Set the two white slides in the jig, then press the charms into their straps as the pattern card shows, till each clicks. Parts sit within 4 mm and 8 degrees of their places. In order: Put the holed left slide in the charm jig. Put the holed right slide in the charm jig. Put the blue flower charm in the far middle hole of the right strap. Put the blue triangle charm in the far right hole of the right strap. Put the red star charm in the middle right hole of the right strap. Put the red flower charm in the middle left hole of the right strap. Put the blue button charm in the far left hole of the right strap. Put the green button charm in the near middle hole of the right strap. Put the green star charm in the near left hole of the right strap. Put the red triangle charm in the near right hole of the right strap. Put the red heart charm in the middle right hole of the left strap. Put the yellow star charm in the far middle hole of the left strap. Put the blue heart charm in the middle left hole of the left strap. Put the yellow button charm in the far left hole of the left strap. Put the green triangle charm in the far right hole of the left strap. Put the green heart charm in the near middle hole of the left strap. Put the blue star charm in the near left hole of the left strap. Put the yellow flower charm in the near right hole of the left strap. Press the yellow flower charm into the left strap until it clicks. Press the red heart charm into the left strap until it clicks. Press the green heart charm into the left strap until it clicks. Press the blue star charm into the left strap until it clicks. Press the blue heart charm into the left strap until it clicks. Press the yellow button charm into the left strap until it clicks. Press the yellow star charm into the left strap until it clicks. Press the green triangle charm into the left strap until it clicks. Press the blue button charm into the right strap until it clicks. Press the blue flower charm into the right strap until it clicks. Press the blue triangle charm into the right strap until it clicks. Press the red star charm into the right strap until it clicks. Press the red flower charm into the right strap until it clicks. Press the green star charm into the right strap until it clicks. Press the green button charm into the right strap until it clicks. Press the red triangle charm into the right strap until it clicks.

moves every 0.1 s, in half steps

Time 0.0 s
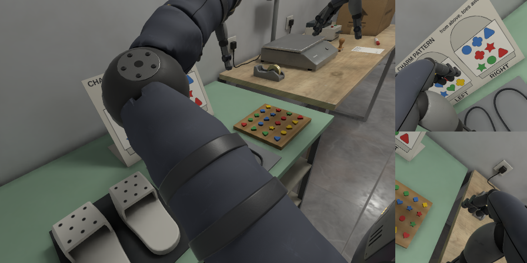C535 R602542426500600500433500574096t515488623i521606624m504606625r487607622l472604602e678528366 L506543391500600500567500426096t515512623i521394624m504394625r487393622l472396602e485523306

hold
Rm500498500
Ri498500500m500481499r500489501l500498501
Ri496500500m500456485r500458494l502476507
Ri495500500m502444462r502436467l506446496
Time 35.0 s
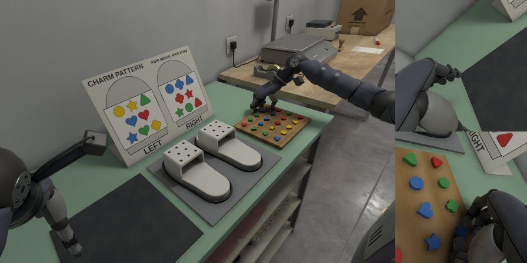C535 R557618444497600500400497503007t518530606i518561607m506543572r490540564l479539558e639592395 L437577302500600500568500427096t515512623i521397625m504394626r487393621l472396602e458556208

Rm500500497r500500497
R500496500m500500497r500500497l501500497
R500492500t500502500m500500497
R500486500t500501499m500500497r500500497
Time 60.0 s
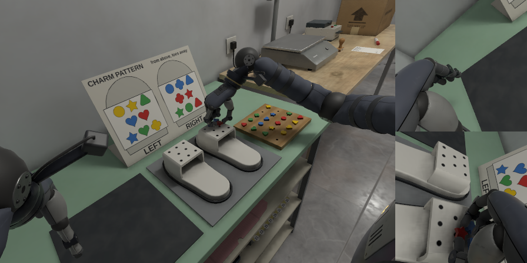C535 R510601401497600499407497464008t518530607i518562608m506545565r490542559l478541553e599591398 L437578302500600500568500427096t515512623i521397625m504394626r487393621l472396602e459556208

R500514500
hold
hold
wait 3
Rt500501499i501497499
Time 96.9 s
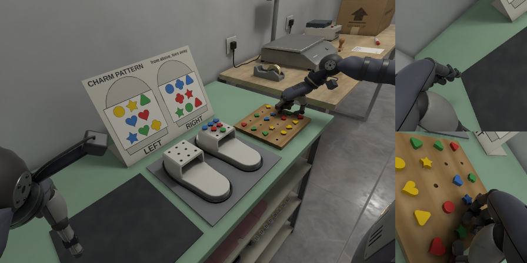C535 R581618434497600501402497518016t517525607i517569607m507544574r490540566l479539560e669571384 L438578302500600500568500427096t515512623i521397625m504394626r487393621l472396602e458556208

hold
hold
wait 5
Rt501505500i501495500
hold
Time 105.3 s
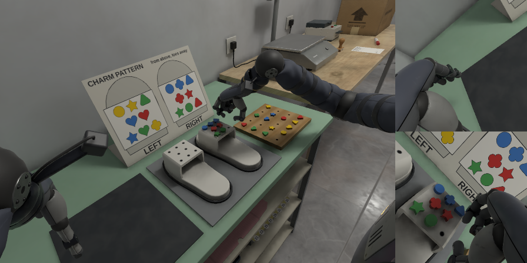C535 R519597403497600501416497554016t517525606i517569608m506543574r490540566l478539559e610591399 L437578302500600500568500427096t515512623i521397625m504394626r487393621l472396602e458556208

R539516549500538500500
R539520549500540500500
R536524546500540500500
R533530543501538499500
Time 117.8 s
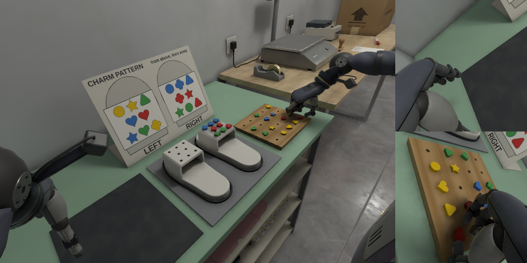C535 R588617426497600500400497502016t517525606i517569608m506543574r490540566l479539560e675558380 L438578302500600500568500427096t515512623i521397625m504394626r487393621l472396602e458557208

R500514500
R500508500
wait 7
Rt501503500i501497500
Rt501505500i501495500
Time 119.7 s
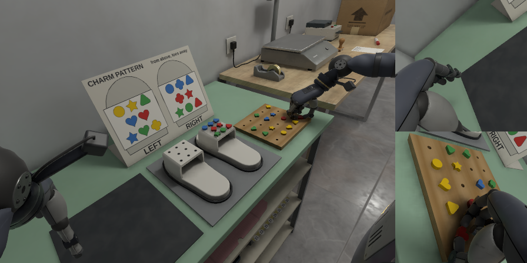C535 R588618426497600500400497502007t518530606i518562607m506543572r490540565l479539559e674559380 L438578302500600500568500427096t515512623i521397625m504394626r487393621l472396602e458557208

Rt500503499i500496499m500500497
R500496500i500496499m500500497r500500497l501501497
R500492500t500502500m500500497r500500497
R500486500m500500497l500500498
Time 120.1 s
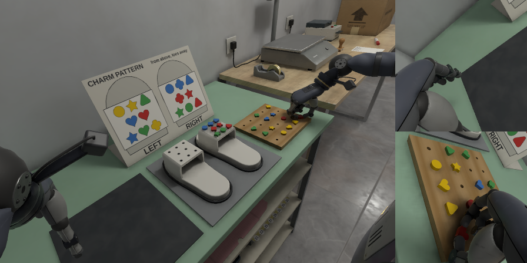C535 R588617426497600500400497502006t518531606i518561608m506543568r490540561l479540555e675559380 L438578302500600500568500427096t515512623i521397625m504394626r487393621l472396602e458557208

R499482499m500500497r500501498l500500498
R487476493
R469472485
R444468473m500501499r499501499l500501499
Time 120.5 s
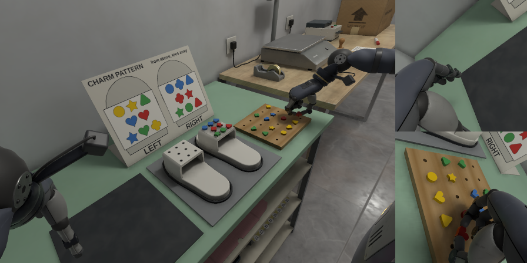C535 R583612424498600500400498502006t518531606i518561608m506543566r491541559l479540554e674559380 L438577302500600500568500427096t515512623i521397625m504394626r487393621l472396602e458557208

R426468463
R415468457
R409470454e451516541
R406472454e442512544
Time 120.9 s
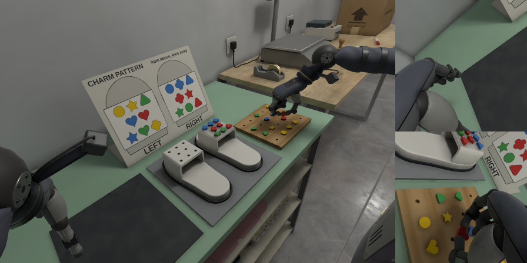C535 R565605415498600500400498502006t518531606i518561608m506544565r490541559l478541553e666562388 L438577302500600500568500427096t515512623i521397625m504394626r487393621l472396602e458556208

R406474454e433508545
R406476454e426510544
R406478454e420512541
R405478453501502501500
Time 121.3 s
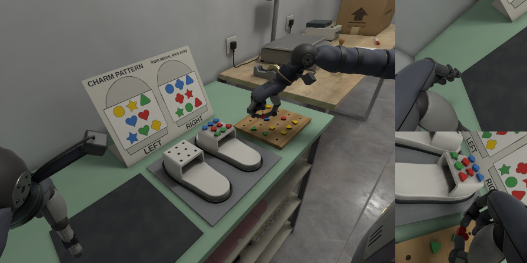C535 R544600405498600500400498502006t518531606i518561608m506544565r490541559l478541553e650565398 L437577302500600500568500427096t515512623i521397625m504394626r487393621l472396602e458556208

R408480453
R406480451
R405482453
R405484453
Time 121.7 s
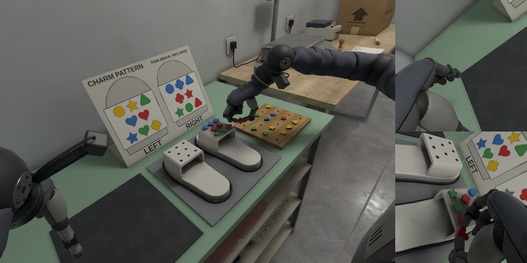C535 R523596395498600500400498503006t518531606i518561608m506544565r490541559l478541553e629566404 L437578302500600500568500427096t515512623i521397625m504394626r487393621l472396602e459556208

R406484454e398490509
R406486454e397486502
R405488453e395486495
R405492453 Le501496499
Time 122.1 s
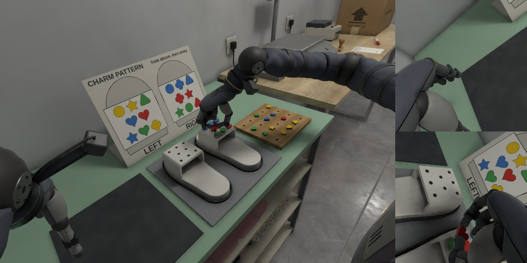C535 R503593385498600500400498503006t518531606i518561608m506544565r490541559l478541553e606564405 L438578302500600500568500427096t515512623i521397625m504394626r487393621l472396602e458557208

R406494454
R413500456
R424508462
R447514473
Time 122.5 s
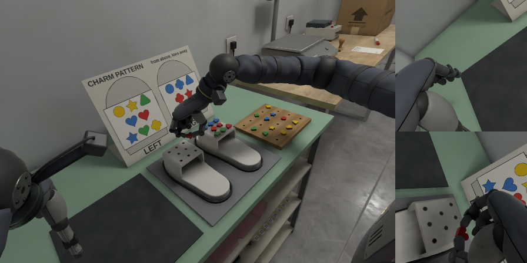C535 R486593378498600500400498503006t518531606i518561608m506544565r490541559l478541553e586562401 L437578302500600500568500427096t515512623i521397625m504394626r487393621l472396602e459556208

R468518484
R486514494
hold
hold
hold
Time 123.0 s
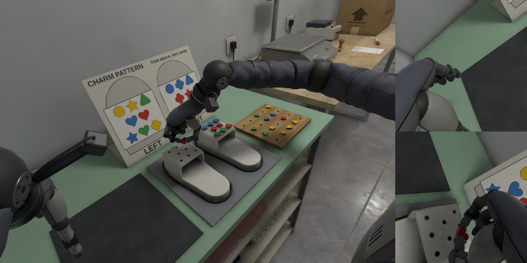C535 R482596376497600501400497503006t518531606i518561608m506544565r490541559l478541553e582564399 L438578302500600500568500427096t515512623i521397625m504394626r487393621l472396602e459556208

hold
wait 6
R500502500
R501512499500494500500
R501520499500488500500
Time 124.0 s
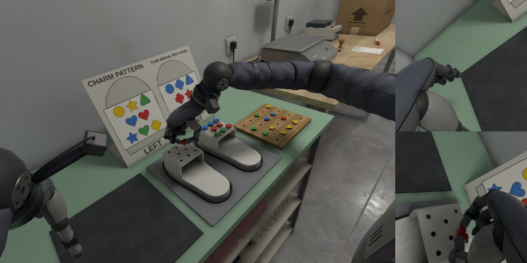C535 R482598375497600501400497500006t518531606i518561608m506544565r490541559l478541553e583564399 L437578302500600500568500427096t515512623i521397625m504394626r487393621l472396602e459556208

R500522500500490500500
R500518500
R501516499
R501512499
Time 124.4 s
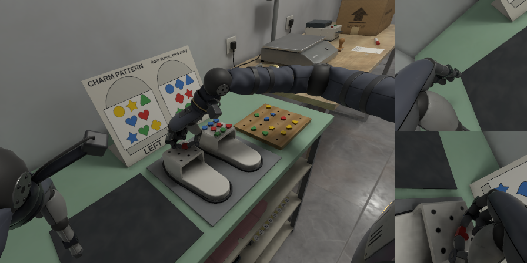C535 R482602375497600500400497497006t518531606i518561608m506544565r490541559l478541553e583567399 L437578302500600500568500427096t515512623i521397625m504394626r487393621l472396602e459556208

R500508500
hold
R500500500
hold
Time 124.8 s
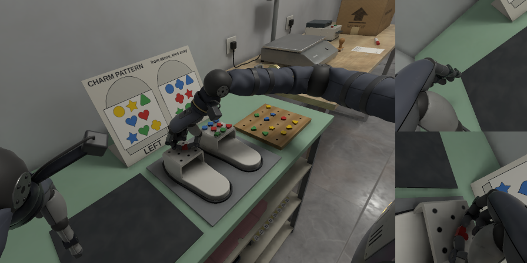C535 R482602375497600500400497497006t518531606i518561608m506544565r490541559l478541553e583568399 L437578302500600500568500427096t515512623i521397625m504394626r487393621l472396602e459556208

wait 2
Rr500501499
Rt500501499i500498499
R500500500t500499500i500501500r500499500
R500502500t500498500i500502500r500499501
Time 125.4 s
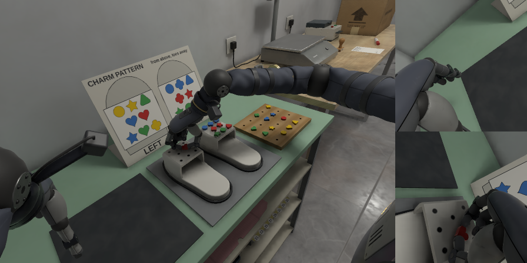C535 R482602375497600500400497497008t518531606i518562608m506544565r490541558l478541553e583568399 L437578302500600500568500427096t515512623i521397625m504394626r487393621l472396602e459556208

Rt500496501i500503500
Rt500496500i500504500
Rt499495500i499505500m500499503r500500502l500500502
Rt499497500m500499505l501498503
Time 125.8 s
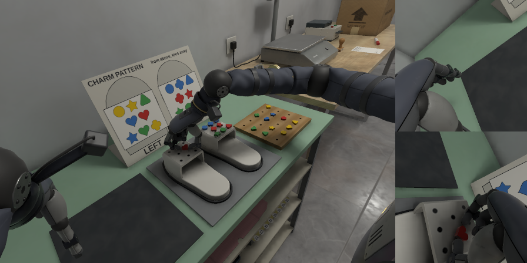C535 R482603375497600500400497497015t518526607i517567608m506544567r490541560l478541554e583568399 L437578302500600500568500427096t515512623i521397625m504394626r487393621l472396602e459556208

Rm500500506l501498503
Rm500500506r500500502l501498503
Rr500500502l500500502
R500496500r500500502l500500502
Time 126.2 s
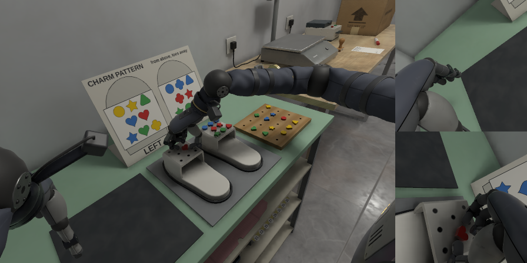C535 R482603375497600500400497497016t517525607i517569608m506543573r490541563l479539557e583568399 L437578302500600500568500427096t515512623i521397625m504394626r487393621l472396602e459556208

R500494500r500500502
R500486500r500500502l500500502
R503474500r500500502
R518470507500498500500
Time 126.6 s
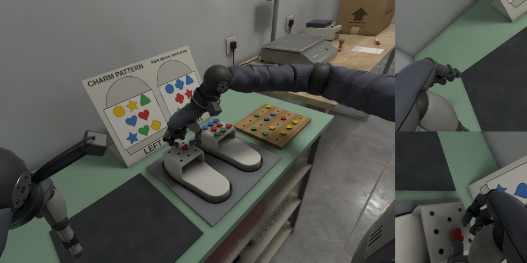C535 R482599375497600500400497496016t517525607i517569608m506543574r490541565l478539559e583566399 L437578302500600500568500427096t515512623i521397625m504394626r487393621l472396602e459556208

R542474521r500499501
R567482535500494500500
R585488546499490499500
R595496547499490499500m500500501e597498523
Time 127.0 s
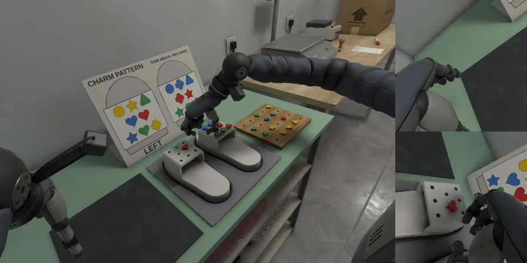C535 R497595383497600500400497491016t517525607i517569608m506543574r490540566l478539559e596566404 L438578302500600500568500427096t515512623i521397625m504394626r487393621l472396602e459556208

R595500547500490500500
R595504547500490500500
R597508549499490499500
R597512549499490499500
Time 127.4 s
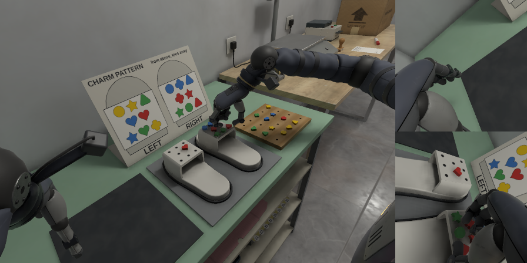C535 R518596393497600500401497484016t517525607i517569608m506543574r490540566l478539559e618567406 L437577302500600500568500427096t515512623i521397625m504394626r487393621l472396602e459556208

R594512549499488499500
R594514549499488499500
R594520546501490499500
R592526547501490499500e585494476
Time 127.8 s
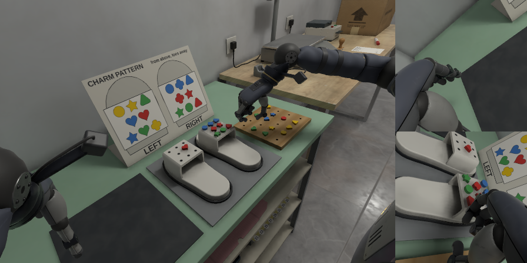C535 R539600403497600500403497476016t517525607i517569608m506543574r490540566l478539559e638568402 L437578302500600500568500427096t515512623i521397625m504394626r487393621l472396602e459556208

R591530546499490499500
R581536541499490499500
R567544535500490500500
R546542525500492500500
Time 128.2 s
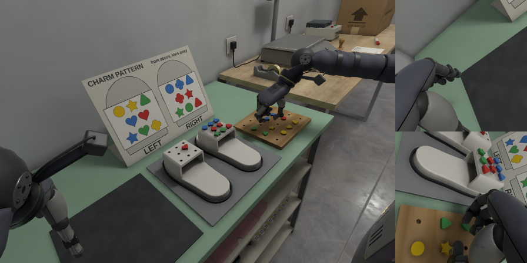C535 R555608411497600500405497469016t517525607i517569608m506543574r490540566l478539559e652568396 L438578302500600500568500427096t515512623i521397625m504394626r487393621l472396602e459556208

R524538513500494500500
R510526504
R503510500501498499500
hold
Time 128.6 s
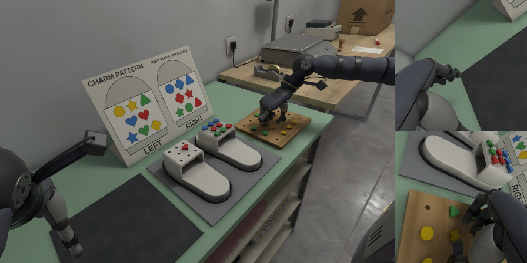C535 R558613412497600500406497467016t517525607i517569608m506543574r490540566l478539559e654568395 L437578302500600500568500427096t515512623i521397625m504394626r487393621l472396602e459556208

hold
hold
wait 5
R499512501
R499522501
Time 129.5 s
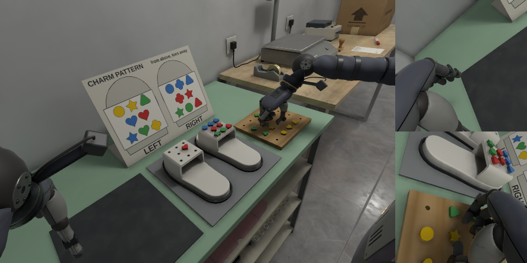C535 R557613412497600500406498467016t517525607i517569608m506543574r490540566l478539559e654569395 L438578302500600500568500427096t515512623i521397625m504394626r487393621l472396602e459556208

R501524501499500499500
R501520501
R500514500
R500508500
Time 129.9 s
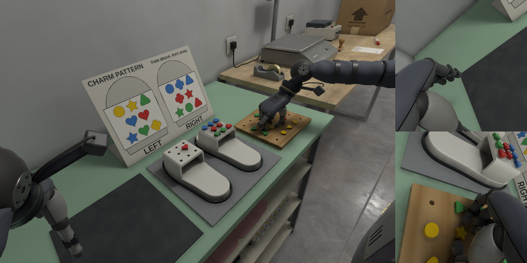C535 R557618412498600499406498467016t517525607i517569608m506543574r490540566l478539559e654570395 L438578302500600500568500427096t515512623i521397625m504394626r487393621l472396602e459556208

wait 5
Rt500501500
Rt500501499
Rt501505500i501495500
hold
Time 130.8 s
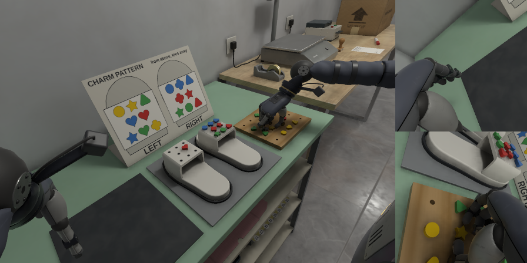C535 R557618412498600499406498467013t517527606i517567608m506543574r490540566l478539559e654570395 L438578302500600500568500427096t515512623i521397625m504394626r487393621l472396602e459556208

Rt500504500i500495500
Rt500502500i500495500
Ri501495500
Rt500498499i501498499m500500499
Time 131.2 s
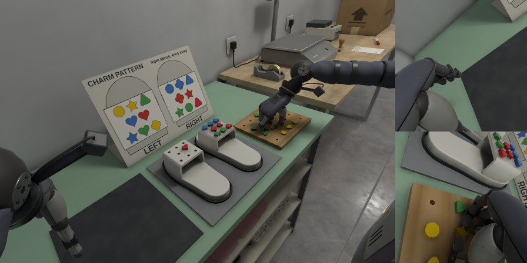C535 R557618412498600499406498467009t518529607i518562608m506543574r490540566l478539559e654570395 L437578302500600500568500427096t515512623i521397625m504394626r487393621l472396602e459556208

Rt500501498i501498498m500500497r500500498l501501498
Rr500500497
Rt500505499i500497499m500500497l501500497
Rt500503500m500500497r500500497l500500498
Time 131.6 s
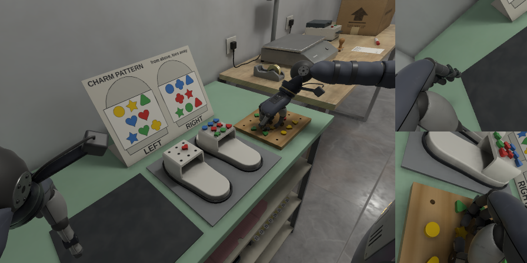C535 R557618412498600499406498467008t518530606i518562607m506543571r490540563l479539557e654570395 L438578302500600500568500427096t515512623i521397625m504394626r487393621l472396602e459556208

R500498500m500500497r500500497l500500498
R500494500m500500497l500500498
R500490500t500501499m500500497r500501498l500501498
R501484499
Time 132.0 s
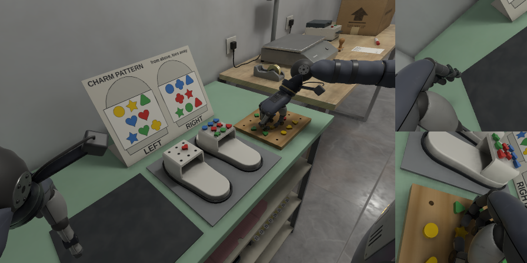C535 R557617412498600499406498467008t518530606i518562608m506543567r490540560l479540554e654570395 L438578302500600500568500427096t515512623i521397625m504394626r487393621l472396602e459556208

R499476499m500501500l500501500
R492464497
R478452491
R457442481
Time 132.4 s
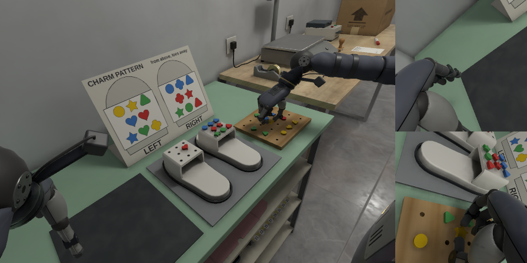C535 R554608411498600499406498467008t518530606i518562608m506544568r490541560l478541554e652569396 L438577302500600500568500427096t515512623i521397625m504394626r487393621l472396602e459556208

R434442469e444490526
R419448464
R410458461
R408468458
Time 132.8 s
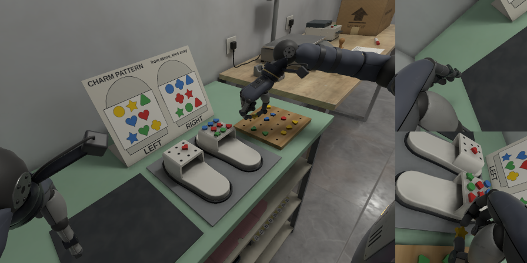C535 R536598403498600499406498467008t518530606i518562608m506544568r490541560l478541555e637567402 L437578302500600500568500427096t515512623i521397625m504394626r487393621l472396602e459556208

R405474458
R403478457
R403482457
R403486457e407490501
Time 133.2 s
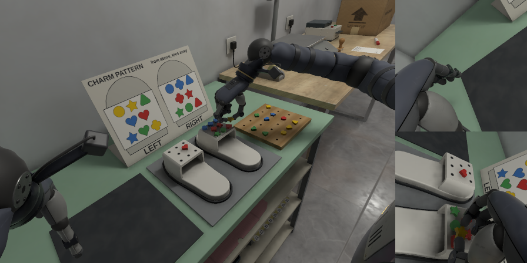C535 R515593395499600499406498467008t518530606i518562608m506544568r490541560l478541555e617567406 L437578302500600500568500427096t515512623i521397625m504394626r487393621l472396602e459556208

R403488457500500503500e407488495
R403492457e407488490
R403496457e403490482
R402500458e406488477
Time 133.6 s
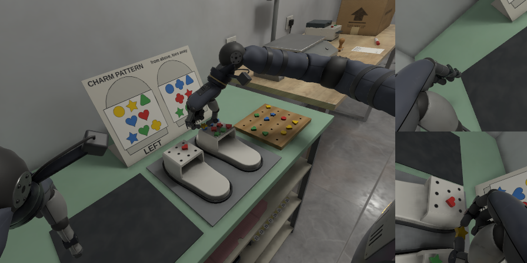C535 R497592387498600499406498466008t518530606i518562608m506544568r490541560l478541555e596564404 L438577302500600500568500427096t515512623i521397625m504394626r487393621l472396602e459556208

R406504457t501501500e409492471
R416510461r500501500
R430512470t501502499i501496498m500500499r500501499l500500499
R454518481t500502499m500500498
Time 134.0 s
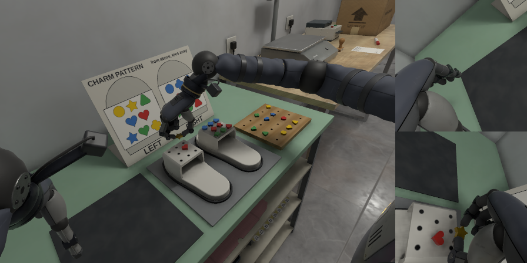C535 R477594378498600499406498467008t519530607i518562608m506544567r490542559l478541554e578563397 L437578302500600500568500427096t515512623i521397625m504394626r487393621l472396602e459556208

R476518490
R492510497
hold
hold
hold
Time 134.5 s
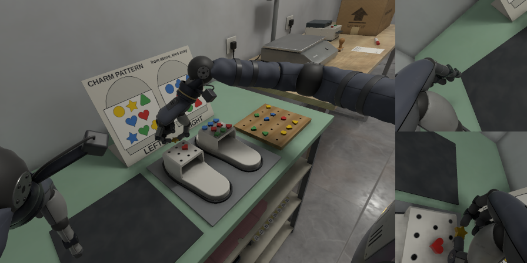C535 R475596378497600499406497467008t519530606i518562608m506544566r490542559l478541554e575565396 L437578302500600500568500427096t515512623i521397625m504394626r487393621l472396602e459556208

hold
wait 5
R499510501500496500500
R499522501500492500500
R499524501
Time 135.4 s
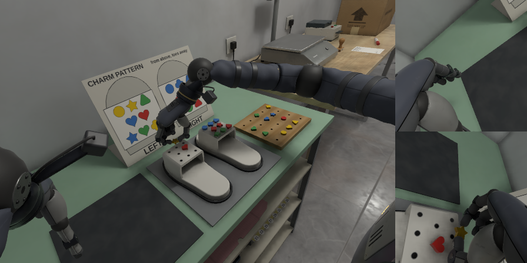C535 R475598378497600499406497465008t519530606i518562608m506544566r490542559l478541554e575566396 L438578302500600500568500427096t515512623i521397625m504394626r487393621l472396602e459556208

R501518501500498500500
R501514501
R500512500
R500508500
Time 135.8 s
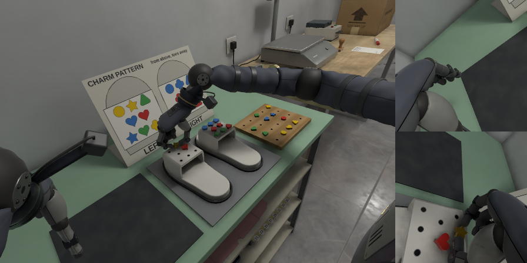C535 R475602378497600499407497463008t519530606i518562608m506544566r490542559l478541554e575568395 L438578302500600500568500427096t515512623i521397625m504394626r487393621l472396602e459556208

hold
hold
hold
hold
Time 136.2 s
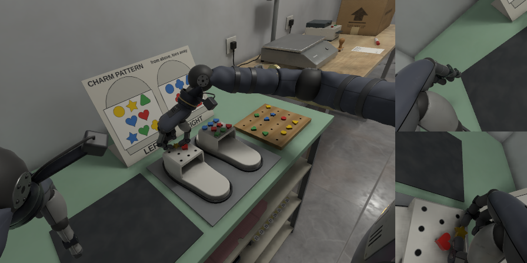C535 R475602378498600499407497463008t519530606i518562607m506544566r490542559l478541554e575568395 L437578302500600500568500427096t515512623i521397625m504394626r487393621l472396602e459556208

hold
hold
hold
hold
hold
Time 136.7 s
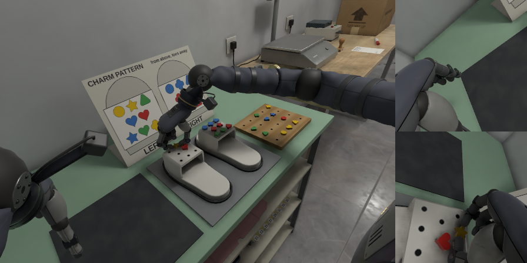C535 R475602378497600499407497463008t519530606i518562607m506544566r490542559l478541554e575568395 L437578302500600500568500427096t515512623i521397625m504394626r487393621l472396602e459556208

hold
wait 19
Ri500498500
Rt500501500i500499500
R500502500t500499500i500501500
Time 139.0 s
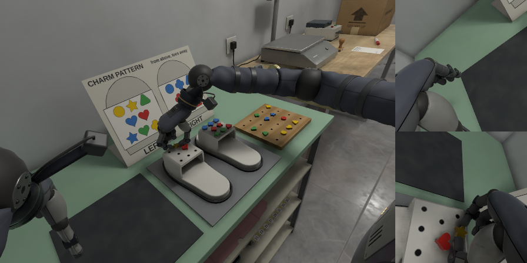C535 R475602378497600499407497463008t519530607i518563608m506544566r490542559l478541554e575568395 L437578302500600500568500427096t515512623i521397625m504394626r487393621l472396602e459556208

Rt500497500i500502499
Rt500496500i500504499
Rt500495501i500504499
Rt499497500i499504500m500500502r500500502l500500501
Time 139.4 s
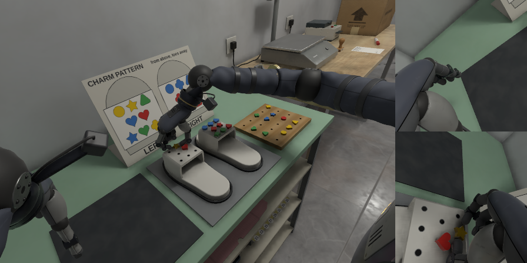C535 R474603378497600499407497463015t519525607i518567607m506544566r490542559l478541554e575568395 L437578302500600500568500427096t515512623i521397625m504394626r487393621l472396602e459556208

Rm500499505l500500502
R500498500m500500506l500500503
R500494500m500500505r500500502
R500488500t499500500m500500504
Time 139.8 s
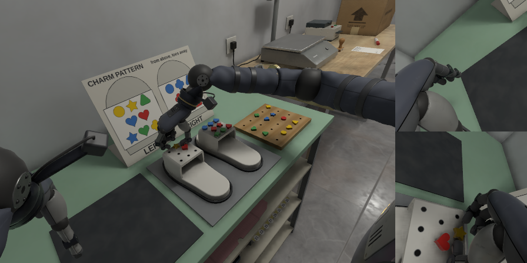C535 R474602378497600499407497463016t518525607i517569607m506544572r490542562l478540556e575568395 L437578302500600500568500427096t515512623i521397625m504394626r487393621l472396602e459556208

R501480499r500500502l500500502
R510472504r500500502
R531472518500502500500
R553478535500506500500r500500502e555488528
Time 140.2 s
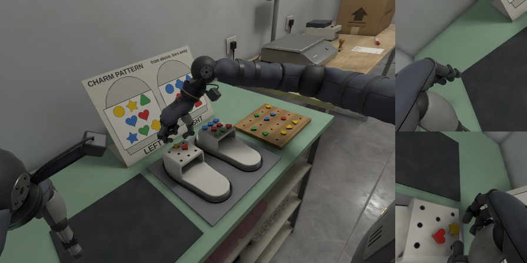C535 R479597380497600499407497464016t517525607i517569607m506543574r490542564l478540558e577566397 L437578302500600500568500427096t515512623i521397625m504394626r487393621l472396602e459556208

R577486548500508500500r500499503l501499502e574494534
R589492556500512500500e588500534
R591498557499512499500r500499501l501499501e594502529
R591502557499512499500
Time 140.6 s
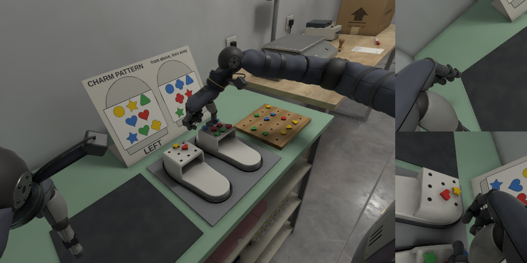C535 R497595392497600499404497472016t517525607i517569607m506543574r490541566l479539560e596566404 L438577302500600500568500427096t515512623i521397625m504394626r487393621l472396602e459556208

R589504556500512500500
R591506557500512500500
R591506557499512499500
R591510557500512497500
